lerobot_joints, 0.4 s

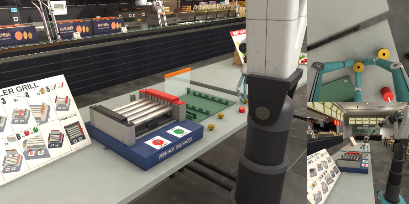R joints 59 90 -105 88 92 -43 -123, 283 -704 801, 0 1 -100, -49 87 0, 21, tips 0 -16 199, 15 9 199, -14 9 199. Torso joints 488. Base. Camera -140 641 1326, 57 -73 -37, -80 -61 -2
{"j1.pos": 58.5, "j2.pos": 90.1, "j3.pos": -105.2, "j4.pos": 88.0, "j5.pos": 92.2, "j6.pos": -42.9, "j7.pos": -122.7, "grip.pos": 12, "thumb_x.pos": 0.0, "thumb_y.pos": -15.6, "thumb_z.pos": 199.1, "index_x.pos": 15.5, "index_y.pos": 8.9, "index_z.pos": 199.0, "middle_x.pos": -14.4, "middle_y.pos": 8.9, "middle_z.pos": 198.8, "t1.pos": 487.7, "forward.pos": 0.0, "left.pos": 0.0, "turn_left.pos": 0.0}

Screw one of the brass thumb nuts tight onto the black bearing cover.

{"j1.pos": 61.0, "j2.pos": 94.9, "j3.pos": -100.8, "j4.pos": 96.4, "j5.pos": 87.6, "j6.pos": -49.9, "j7.pos": -120.4, "grip.pos": 3, "thumb_x.pos": 0.0, "thumb_y.pos": -7.4, "thumb_z.pos": 196.2, "index_x.pos": 4.5, "index_y.pos": 2.8, "index_z.pos": 195.0, "middle_x.pos": -3.5, "middle_y.pos": 2.0, "middle_z.pos": 195.1, "t1.pos": 487.8, "forward.pos": 0.0, "left.pos": -0.1, "turn_left.pos": 0.0}
